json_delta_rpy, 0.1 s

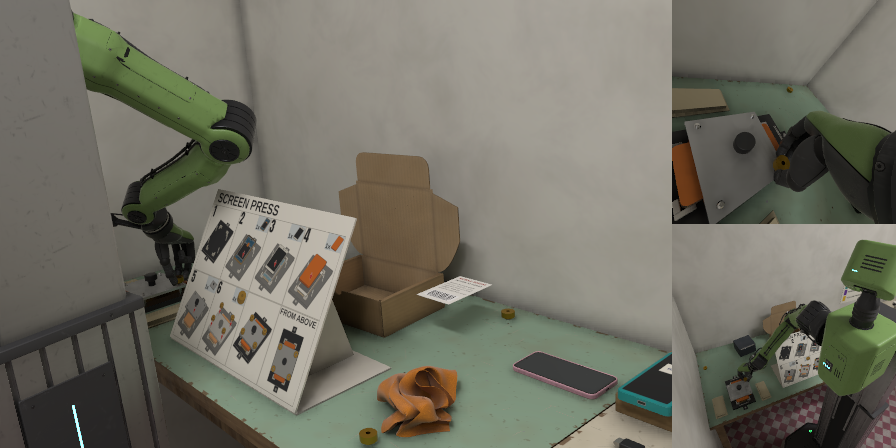R 255 -463 53, -1 1 -100, 41 -91 -1, 17, tips 13 32 124, 23 64 125, 6 64 125, -10 40 61. Base. Camera -1016 350 528, 66 -70 -26, -74 -66 -10

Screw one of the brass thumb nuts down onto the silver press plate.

{"arm": {"rotation": {"roll": -0.3, "pitch": -0.3, "yaw": -8.6}, "grip": 0.03, "thumb": {"thumb_x": 0.8, "thumb_y": -3.9, "thumb_z": 0.8}, "index": {"index_x": 0.9, "index_y": 2.2, "index_z": -0.3}}}
